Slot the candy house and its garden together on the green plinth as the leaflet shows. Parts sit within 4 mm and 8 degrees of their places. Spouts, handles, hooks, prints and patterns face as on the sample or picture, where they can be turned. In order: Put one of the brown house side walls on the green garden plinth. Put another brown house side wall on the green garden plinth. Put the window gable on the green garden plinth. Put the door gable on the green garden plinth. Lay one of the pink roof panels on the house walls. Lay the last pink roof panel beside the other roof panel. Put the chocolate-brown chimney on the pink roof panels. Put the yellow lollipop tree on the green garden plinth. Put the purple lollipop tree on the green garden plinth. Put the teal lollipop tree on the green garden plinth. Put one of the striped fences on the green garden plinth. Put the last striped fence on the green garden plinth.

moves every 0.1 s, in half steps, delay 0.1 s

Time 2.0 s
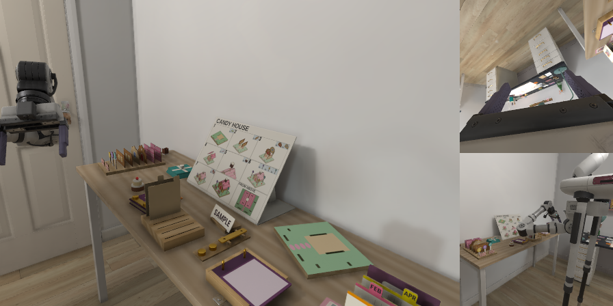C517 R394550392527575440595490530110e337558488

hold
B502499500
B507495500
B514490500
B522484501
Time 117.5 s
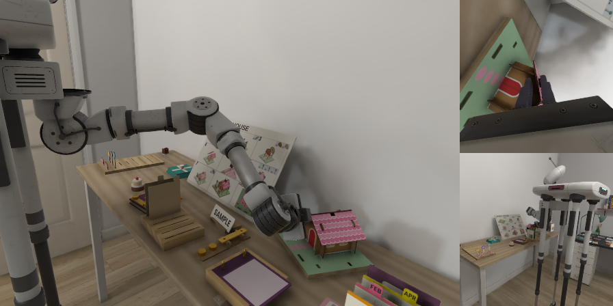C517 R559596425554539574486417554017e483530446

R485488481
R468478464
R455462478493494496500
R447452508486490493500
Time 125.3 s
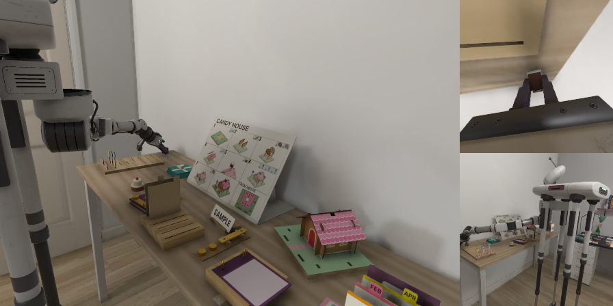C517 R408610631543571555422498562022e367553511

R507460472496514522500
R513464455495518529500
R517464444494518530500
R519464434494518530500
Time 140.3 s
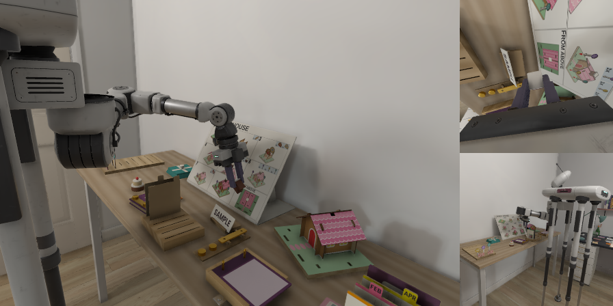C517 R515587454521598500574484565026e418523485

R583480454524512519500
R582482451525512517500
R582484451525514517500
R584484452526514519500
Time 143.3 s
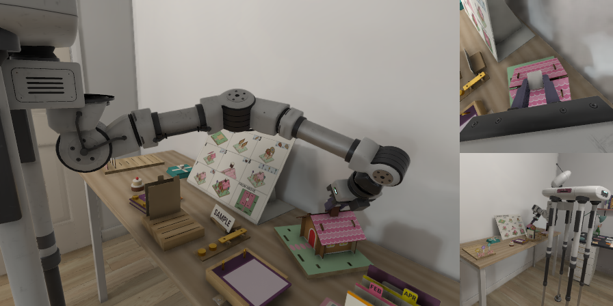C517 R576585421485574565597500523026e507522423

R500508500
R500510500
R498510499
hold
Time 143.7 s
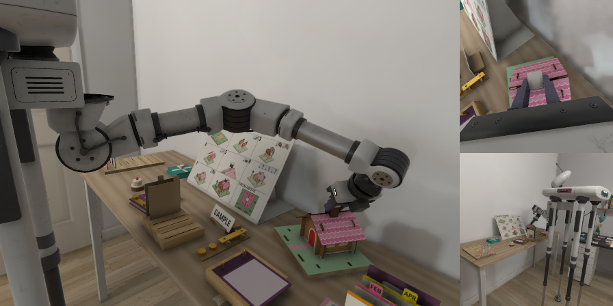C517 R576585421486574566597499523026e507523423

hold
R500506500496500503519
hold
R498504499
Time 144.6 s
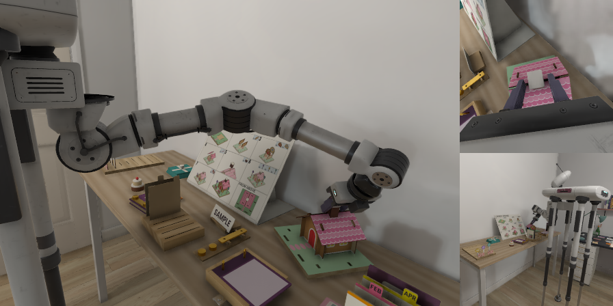C517 R576586421485575565597500523045e507523423

hold
R501472494500500500471
R497448492
R468450511498498499500
R435470537496494498500
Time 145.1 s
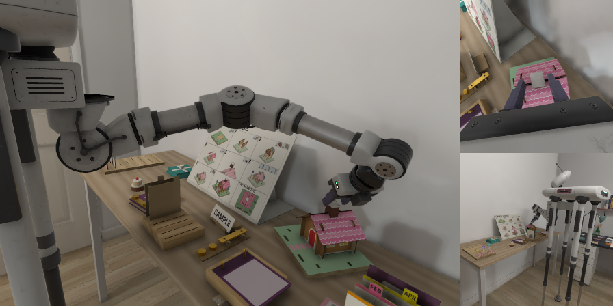C517 R573578420485575565597500523045e505518425

R416484557495492497500
R409490562494492499500
R408492564496492500500
R408494564496494500500
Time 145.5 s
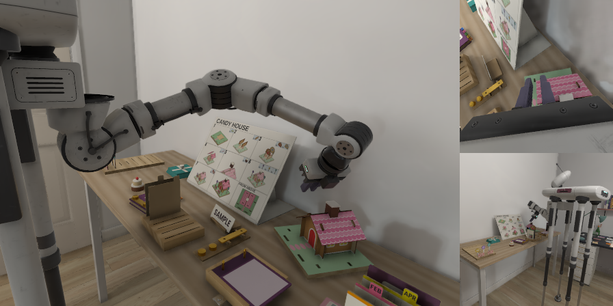C517 R554576433483577561596499528016e492509444

R408494564496494498500
R408496564496494498500
R408496564497494501500
R410498565497494501500e412484562
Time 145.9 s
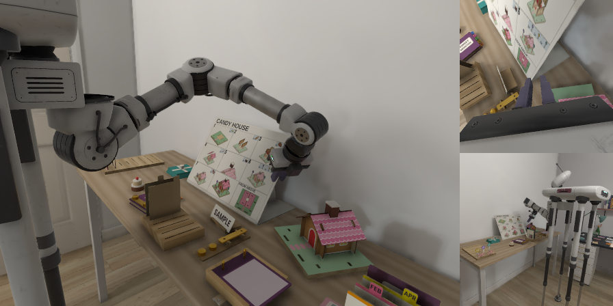C517 R534575446482579559595499531016e474501459

R410498565496494500500e408508569
R410498565496494498500e402510563
R410498565498496499500e399496546
R411498563498496499500e397492537
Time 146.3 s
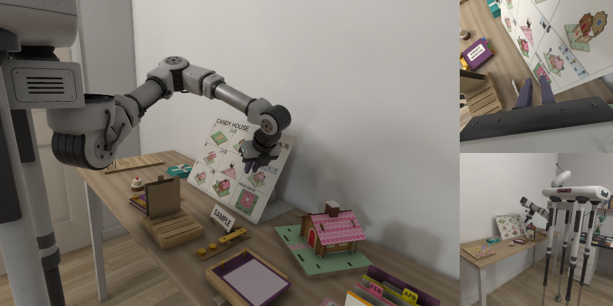C517 R515574460481580556594498534016e453502472

R411498563497494501500e393516541
R411500563496494500500e388522537
R412500566e385510522
R411498563498496499500
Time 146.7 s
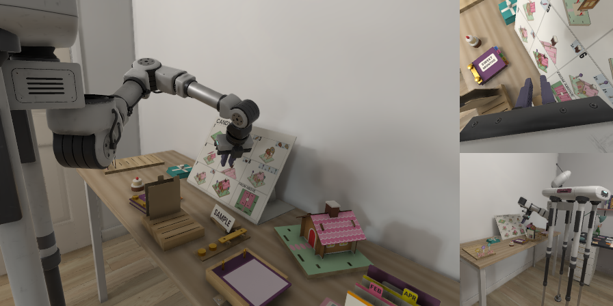C517 R495574474479582554593499537016e428504478

R411500563498494499500
R413500564498494499500
R413500564498496499500e386508487
R411502563498496499500e385538490
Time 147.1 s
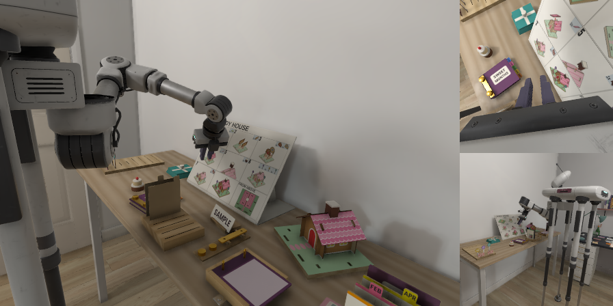C517 R476574487478583552591499541016e404504477

R410502565498496499500e388544483
R412502566498496499500
R413502564498496499500
R411502563498496499500
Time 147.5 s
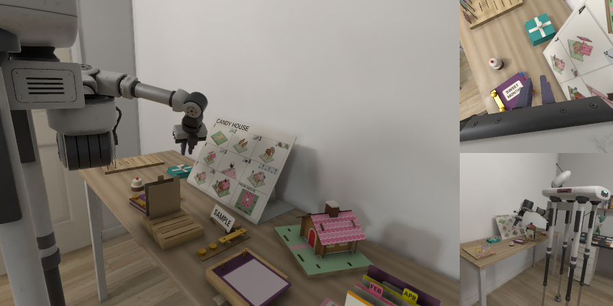C517 R456575501478584549590498543016e381511471

R411504563496496500500
R412504566496496500500
R413504564498496499500
R413504564498494499500e445520462
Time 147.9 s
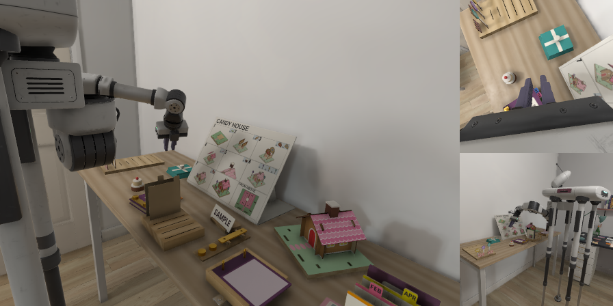C517 R437576515477586546589499546016e365513461

R411506563
R411506563498496499500
R413506564498496499500
R413508564498496499500
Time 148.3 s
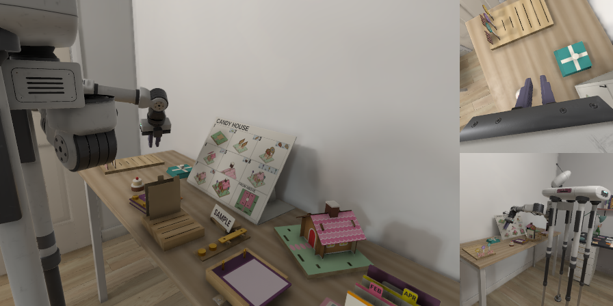C517 R417577528476587544587499549016e357517454

R411508563498496499500
R411508563498494499500
R413510564498494499500
R413512564498496499500e493528501
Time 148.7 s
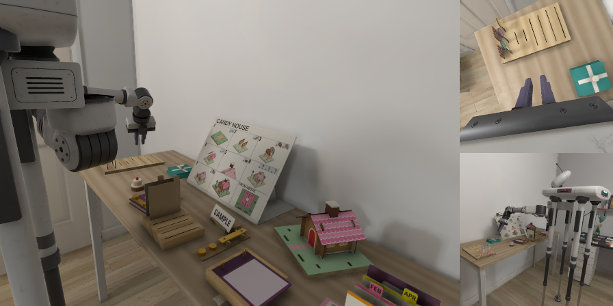C517 R398579542475588541585499552016e353520451

R413514564498496499500
R413514564496496498500
R413516564496496498500
R414518562498496499500
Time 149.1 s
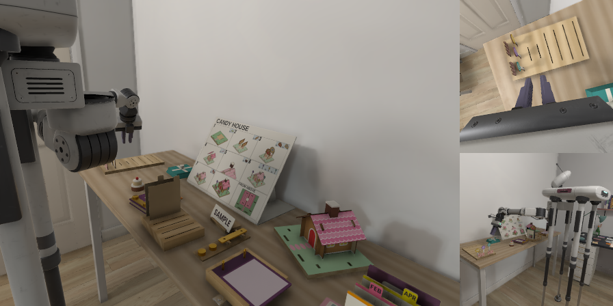C517 R378582555475589538584500554016e353526453

R414522562498494499500
R416526562498494499500
R425532557498494499500
R435534551497496501500
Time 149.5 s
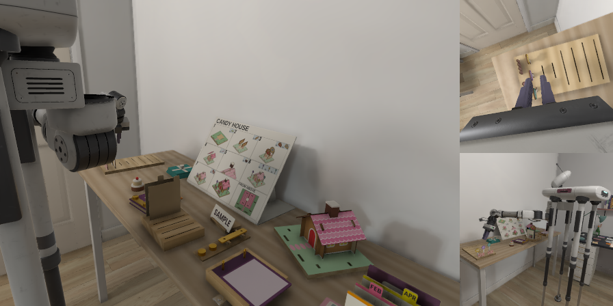C517 R360587568475590535581500558016e358532459

R453540537497496501500
R470542525498496499500
R485536517
R493526510500498500500
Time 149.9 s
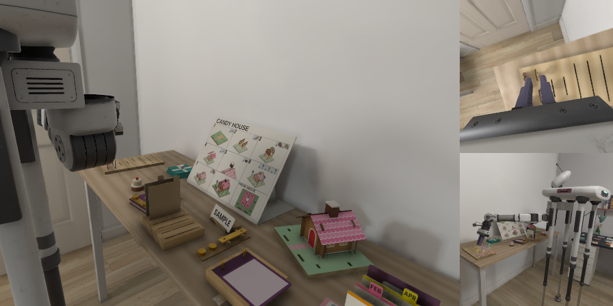C517 R351595574475591533580501560016e364538465

R499514506
hold
hold
hold
R496514505
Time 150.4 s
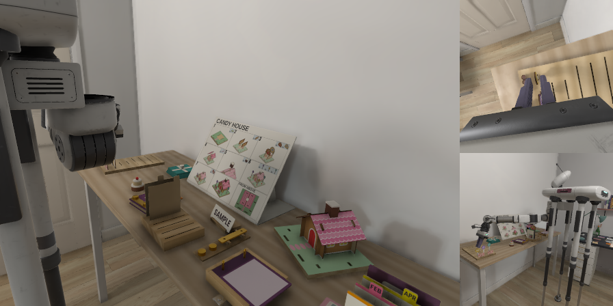C517 R351597575474591533580501560016e365539466

R491528509
R490534511
R493530510
R495518506
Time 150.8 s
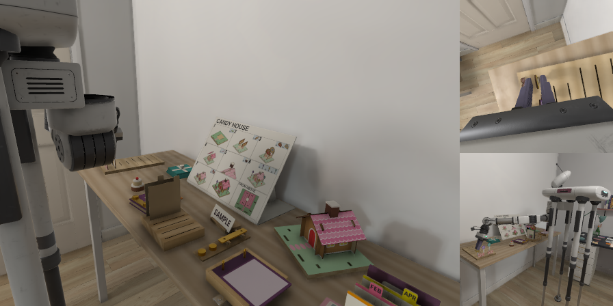C517 R350603577474591533580501560016e367542468

hold
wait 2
R500500500500500500483
hold
hold
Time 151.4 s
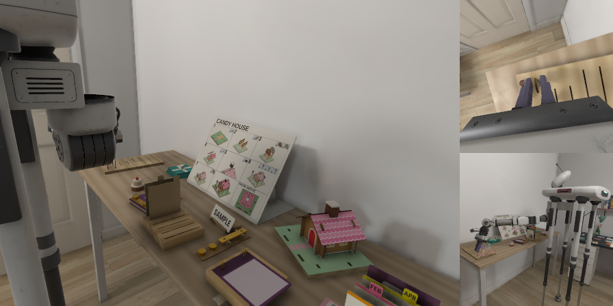C517 R349604577474591533580501560016e368543468

hold
hold
hold
hold
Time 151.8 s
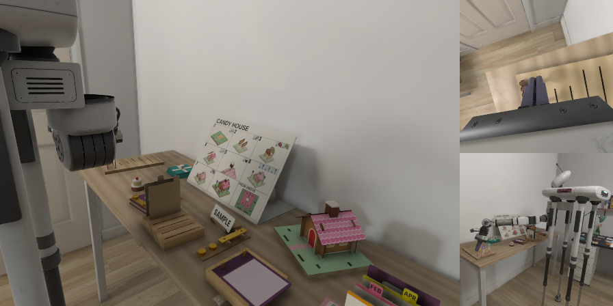C517 R349604577474591533580501560002e368543468

hold
R500476500
R503452499500498500500
R506426492500488500500
R512414484500476500500
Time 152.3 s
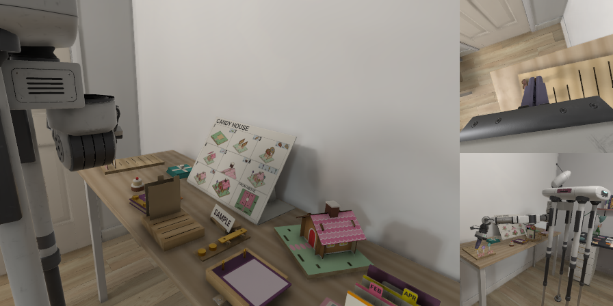C517 R350595576473591532577501563002e367538468

R525412472500468500500
R537420460500464500500
R549432450500462500500
R556444445498462499500e495464488
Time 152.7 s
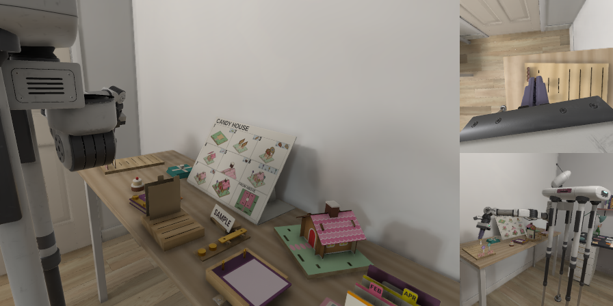C517 R358578569466591525559500581002e366526465

R560456440498462499500
R565464436498462499500
R569468431500462500500
R572474431500462500500
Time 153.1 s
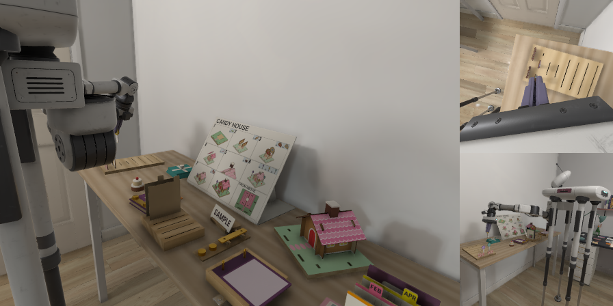C517 R372569555460591515534500594002e364519462

R575480428498460499500
R578484427498460499500
R581488426498462499500
R582490424498464499500
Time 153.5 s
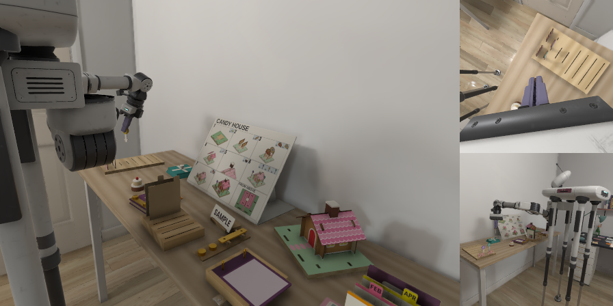C517 R388565540458591503506500600002e366515462

R584492423498464499500e518476504
R584496423498464499500e524466505
R584498423498464499500
R583502425498464499500
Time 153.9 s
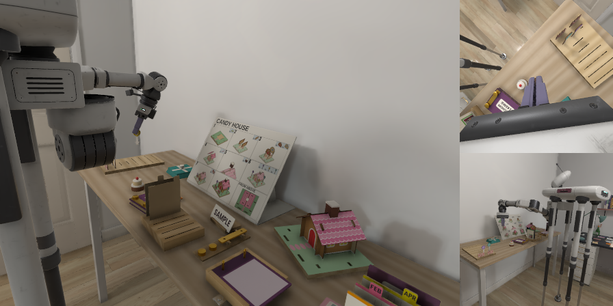C517 R406564524458591492479499598002e370509463

R585504426498464499500
R585504426499464497500
R586504424499466497500
R586506424498466499500
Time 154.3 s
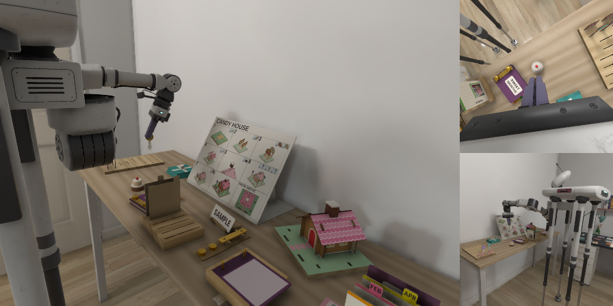C517 R424565508463591482455499589002e374507465

R585508426498466499500
R585508426500468500500
R587510427501468498500e531504519
R587510427499468497500e531510522
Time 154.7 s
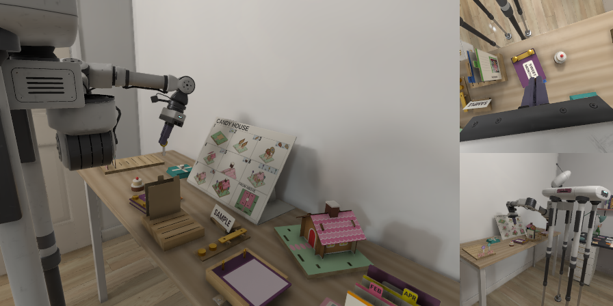C517 R443567492468591474435499576002e381507469

R584512428499468497500
R584512428498468499500
R584514428498468499500
R584514428500470500500
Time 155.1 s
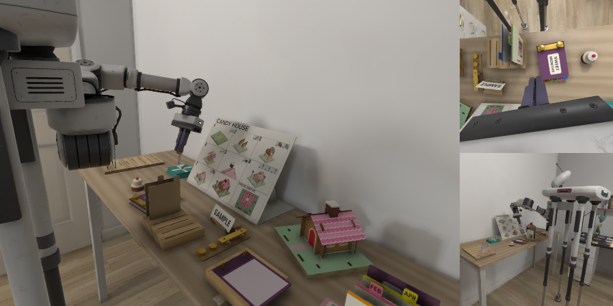C517 R461569477475591466419500558002e390507473

R583514430501470498500e546510520
R585514430501470498500e544534528
R585516430499470497500e552540530
R584518428498470499500e556522523
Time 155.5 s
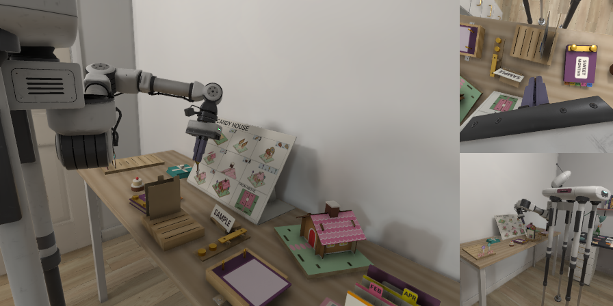C517 R480572462484591462408500539002e400511479

R584518428500470500500e562504515
R583518430501470498500
R583518431501472498500
R583520431500472500500
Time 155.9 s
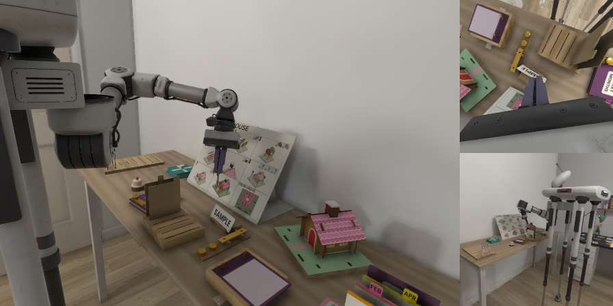C517 R498577447492591460402500518002e415511481

R584520432500472500500e573526511
R584520432501474498500e573532509
R583522431501474498500
R583522431501474498500
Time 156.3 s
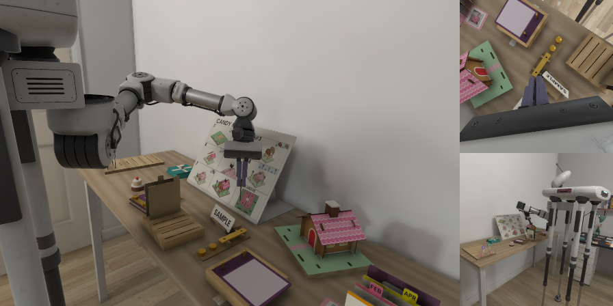C517 R517581432500591459400500499002e432515482

R583524431501474498500
R582524433500476500500
R582524433500478500500
R582526433501480498500
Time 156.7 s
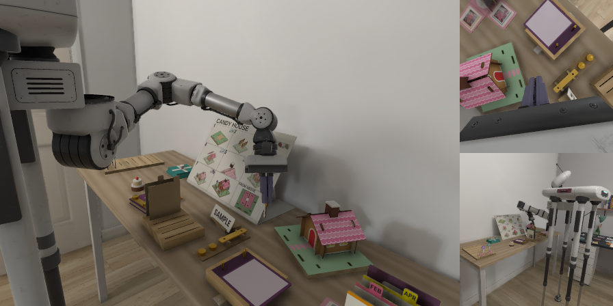C517 R535586417507591460402499481002e451514477

R582528433501488498500
R579528434501494498500e590522462
R576528437
R572530439
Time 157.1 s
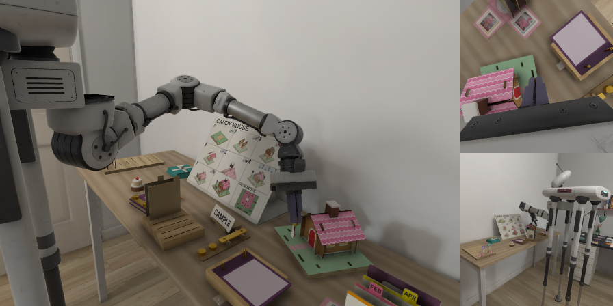C517 R552592403510591461403500475002e471517469

R561528448
R549528459
R529526476
R511526492
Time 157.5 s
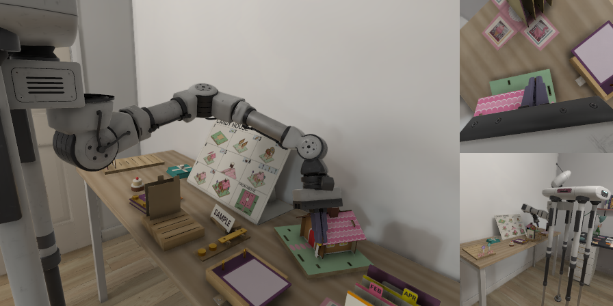C517 R563598394510592461403501475002e482522461

R503518499
R500508500
hold
R499502502
